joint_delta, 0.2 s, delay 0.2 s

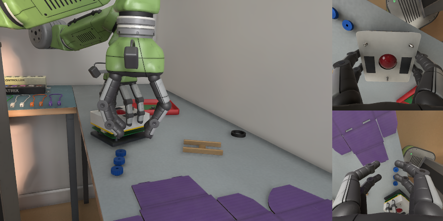R joints -8 -12 53 66 129 137 -62, 483 -143 125, 0 0 -100, -95 -31 0, 32, tips 19 -24 147, 18 24 146, -18 23 146, -18 -23 146. L joints -19 -27 33 98 48 -131 36, 349 104 67, 0 0 -100, -85 53 0, 112, tips 18 65 147, 18 -64 147, -18 -64 147, -18 65 147. Torso joints 764. Base. Camera 632 -545 270, -22 94 -26, 97 24 4

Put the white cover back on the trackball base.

R489491502509501505509501t500500500i500500500m500500500r500500500 L501489522504519472518514t500509500i500491500m500491500r500508500 B500500500
